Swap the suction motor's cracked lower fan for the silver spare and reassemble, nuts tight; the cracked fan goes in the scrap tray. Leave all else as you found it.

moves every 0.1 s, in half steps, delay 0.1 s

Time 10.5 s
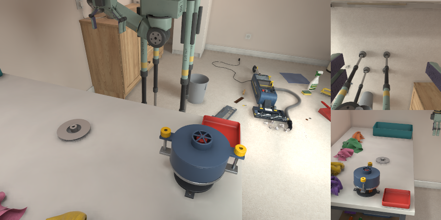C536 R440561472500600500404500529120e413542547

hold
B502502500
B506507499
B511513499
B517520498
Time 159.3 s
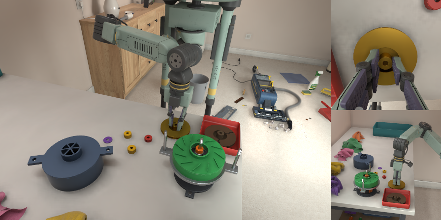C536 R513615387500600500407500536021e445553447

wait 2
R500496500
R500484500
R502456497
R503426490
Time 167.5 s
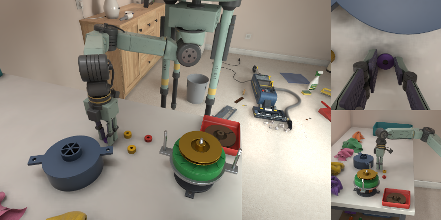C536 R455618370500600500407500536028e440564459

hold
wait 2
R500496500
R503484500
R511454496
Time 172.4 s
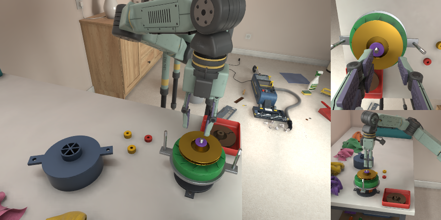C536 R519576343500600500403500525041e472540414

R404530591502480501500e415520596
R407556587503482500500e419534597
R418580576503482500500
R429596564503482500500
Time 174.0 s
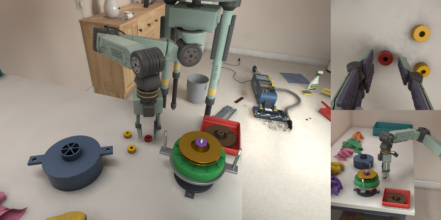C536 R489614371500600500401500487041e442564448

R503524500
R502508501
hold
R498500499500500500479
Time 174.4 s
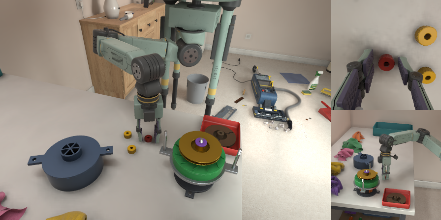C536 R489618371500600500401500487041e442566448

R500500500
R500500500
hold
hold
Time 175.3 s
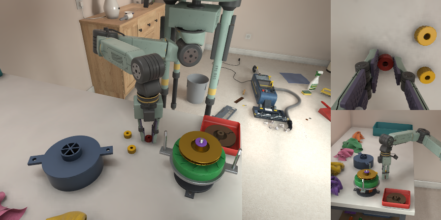C536 R489618371500600500401500487023e442566448

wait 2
R500494500500498500500
R500484500
R502456497500496500500
R508426493500494500500
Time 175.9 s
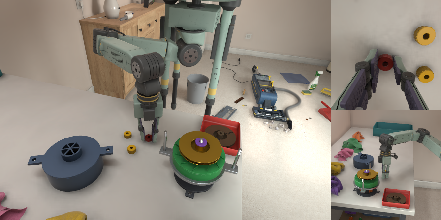C536 R489616371500600500401500486023e442565448

R522398481500494500500
R535386466500494500500
R553388450500494500500
R568398436500494500500
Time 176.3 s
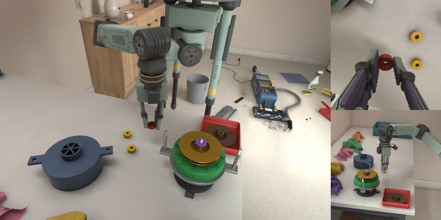C536 R493597368500600500402500482023e446556442

R582420424500494500500e571444409
R587440418500494500500
R586462419500494500500
R578482426497494500500
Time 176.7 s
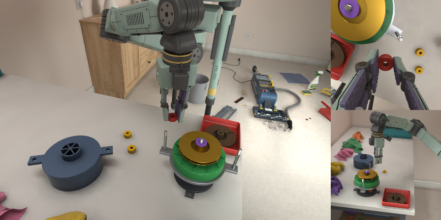C536 R509579353500600501403500478023e461544424

R564500438497494500500
R548512453497494500500
R527520470498494499500
R514520485498494499500
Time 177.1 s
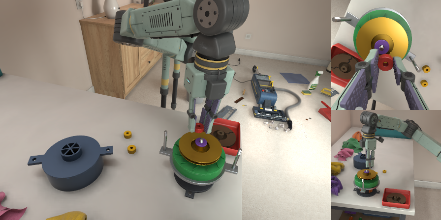C536 R523577340500600500404500473023e473543410

R505514494500494500500
hold
R500500500500498500500
hold
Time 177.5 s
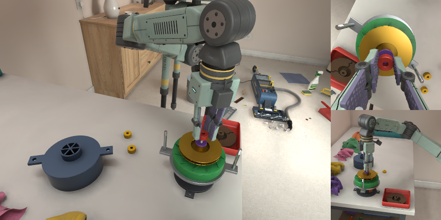C536 R525580338500600500405500469023e475545408

hold
hold
R500502500
R500504500
R500506500
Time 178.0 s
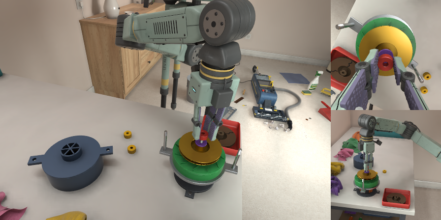C536 R525580338500600500405500469023e474545409

R500508500
R500510500
R500512500
R500512500
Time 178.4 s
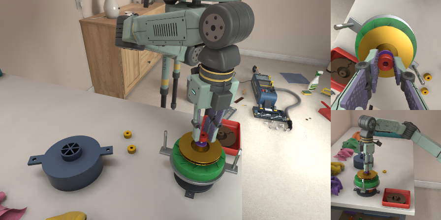C536 R525582338500600500405500469023e474546409

R500508500
hold
R500502500
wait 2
R500502500500542500500
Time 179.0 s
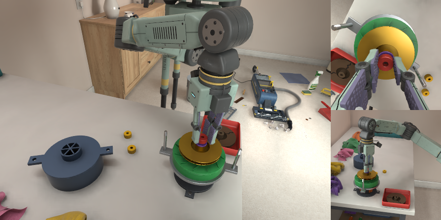C536 R525583338500600500405500469023e474546408

R500502500500584500500
R500504500500608500500
R500504500500618500500e505468514
R500504500500622500500e504476511
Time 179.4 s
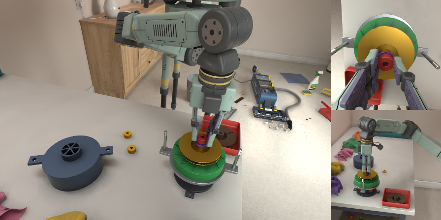C536 R525583338500600500404500527023e474544410

R501504498500624500500e502492504
R501504498500622500500e502498501
R501504498500622500500e500504497
R501504498500624500500
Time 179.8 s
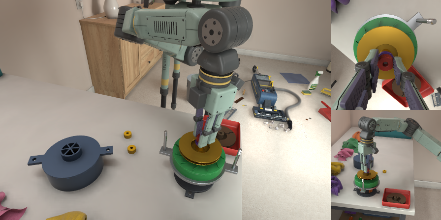C536 R525583338500600500461500592023e475540411

R501504498500622500500e500504497
R500504497500622500500
R500504497500622500500e500504497
R500504497500622500500e500504497
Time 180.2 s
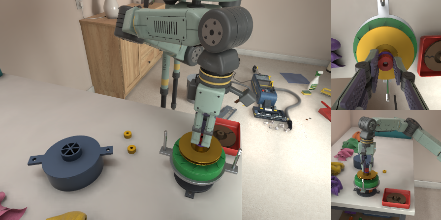C536 R525583339500600500546500589023e475540411

R500504497500622500500e498510496
R500504497500620500500e500504497
R500504497500622500500e500500500
R500504497500622500500e498504499
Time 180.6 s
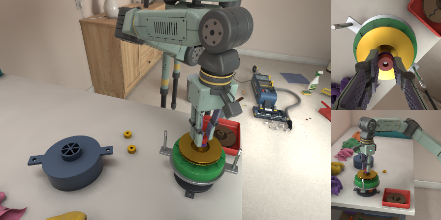C536 R525583339500600500597500522023e475541411

R500504497500624500500
R498504496500622500500e498504499
R497504498500622500500e498502499
R497504498500624500500e498508496
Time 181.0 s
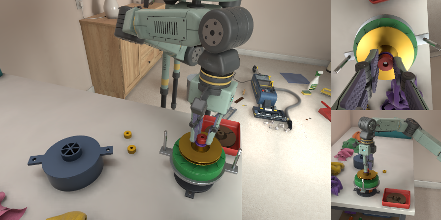C536 R525583338500600500579500438023e475540411

R498504499500622500500e498502499
R498504499500620500500e500500500
R498504499500620500500e498502499
R498504499502616501500
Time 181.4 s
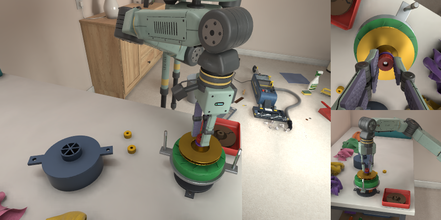C536 R525583338500600500502500400023e474541411

R498504499502600501500
R498504499500562500500
R498504499500524500500
hold
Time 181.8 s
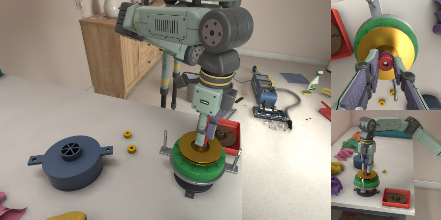C536 R525583338500600500447500415023e475538412

hold
R500500500500500500500
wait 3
R500502500500456500510
R500502500500414500500
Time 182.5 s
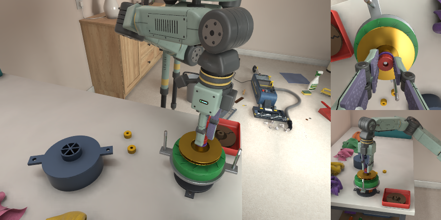C536 R525583338500600500446500416023e475538412

R498502499500390500500
R500500500500382500500
R500500500500378500500
R500500500500376500500
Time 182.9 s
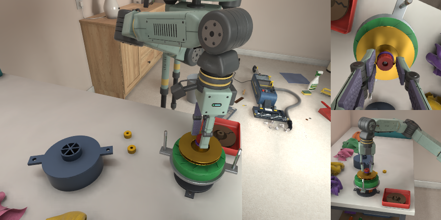C536 R525584338500600500515500401033e474543410

R500500500500376500500
R500500500500376500500
R502500501500376500500
R500500500500378500500
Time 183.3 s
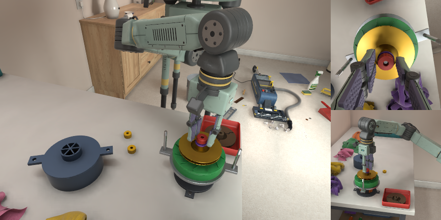C536 R525584338500600500586500450033e473548408

R500500500500378500500e498506499
R500500500500376500500
R500500500500374500500e499500502
R500502500500378500500e499492504
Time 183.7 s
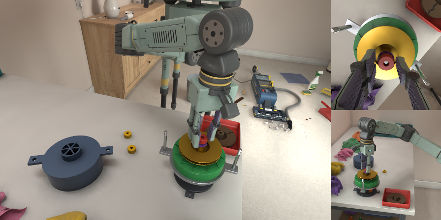C536 R525584338500600500594500535033e473550407

R500500500500376500500
R500498500500376500500e498508499
R500500500500374500500e500496503
R500500500500376500500
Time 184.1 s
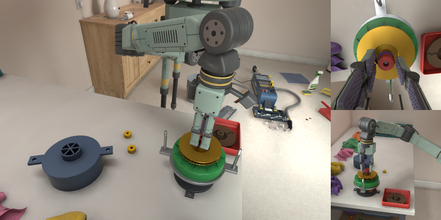C536 R525584338500600500532500595033e473551407

R500498500500376500500e500500500
R501500498500378500500e500494503
R500500500500378500500
R499500502500378500500e500506497
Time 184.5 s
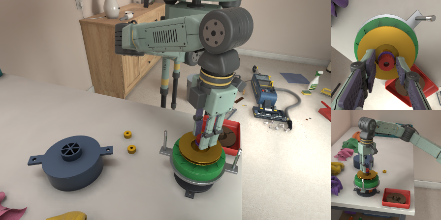C536 R525584338500600500446500584033e473550407

R498502499500384500500e500492503
R500500500500406500487
R500498500500480500500
R500500500500558500500
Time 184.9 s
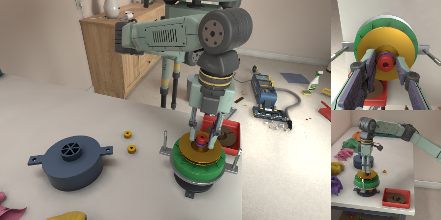C536 R525584338500600500402500520033e473549407

R500500500500606500500
R500500500500620500500
R500500500500622500500
R500500500500626500495
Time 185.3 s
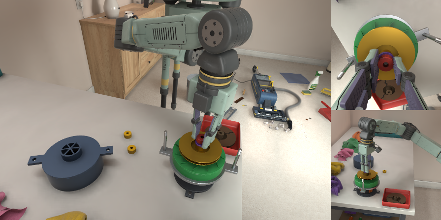C536 R525584338500600500430500571024e473546409

R501500498500624500500
R501500498500626500500e505482506
R501500498500622500500e503492502
R501500498500624500500e502496501
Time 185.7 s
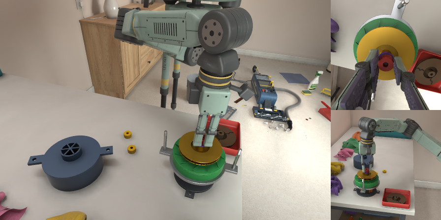C536 R525584338500600500513500599023e474541411

R502500497500626500500e501500498
R502500497500624500500
R501500496500624500500e500504497
R501500496498624499500
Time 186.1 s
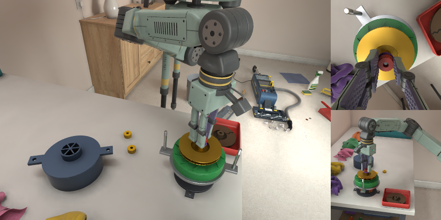C536 R525584339500600501585500552023e475540411

R501500496498622499500e498506499
R501500496497626500500e500502500
R501500496499626502500e500502500
R500500497499626502500e500500500
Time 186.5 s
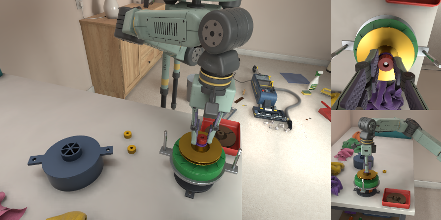C536 R525584339500600501594500466023e475540411

R498500496499626502500e498504499
R498500496500622500500e500504497
R498500496500624500500
R497500498499626502500e500500500
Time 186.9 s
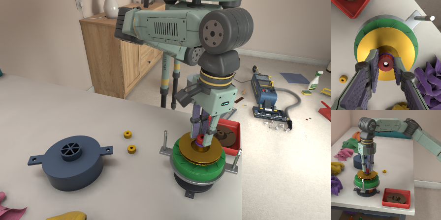C536 R525584338500600500533500406023e474541411

R498500499499616502500
R498500499500604500500e503492502
R498500499500566500500
R498500499500526500500
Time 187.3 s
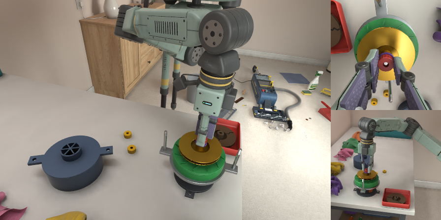C536 R525584338500600500452500412023e475539412

hold
hold
R498500499500456500510
R498500499500412500500
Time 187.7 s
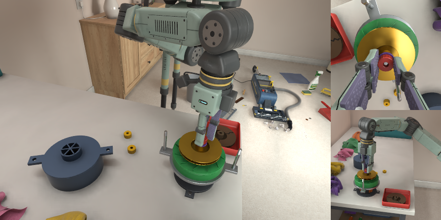C536 R525584338500600500442500419023e475539412

R498500499500386500500
R500500500500380500500
R502500501500378500500
R500502500500378500500
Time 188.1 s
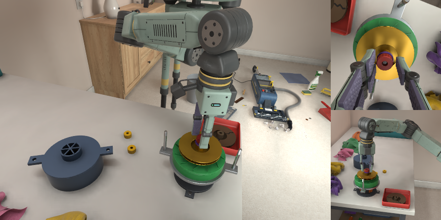C536 R525584338500600500512500401033e474543410

R500502500500376500500
R500500500500374500500e497530488
R502500501499378502500
R502500501500376500500e501502498
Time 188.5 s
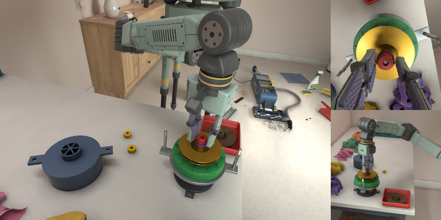C536 R525584338500600500584500446033e473549407

R500500500500376500500
R498498499500376500500
R500500500500374500500e499498502
R500502500500376500500
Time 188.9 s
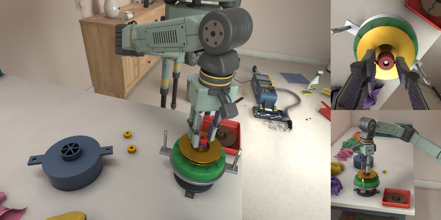C536 R525584338500600500594500533033e473551407

R499500502500376500500
R500502500500378500500e500496503
R500500500500376500500
R500498500500378500500e500500500
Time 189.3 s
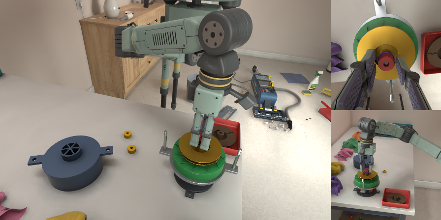C536 R525584338500600500533500595033e473551407

R501500498500374500500e500492503
R500500500500372500500
R499498502500376500500
R500500500500376500500e500498500
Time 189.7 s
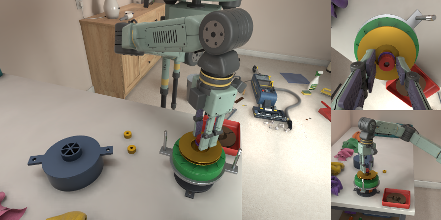C536 R525584338500600500447500585033e473550407

R501502498500384500500e502488504
R500498500500402500487
R500500500500480500500
R500502500500558500500
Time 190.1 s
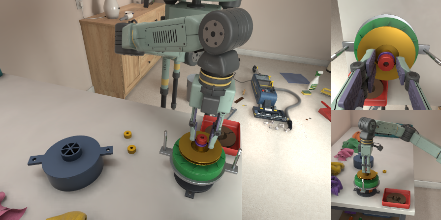C536 R525584338500600500402500520033e473550407

R500500500500604500500
R502500501500618500500
R502500501500622500500
R502500501500624500493
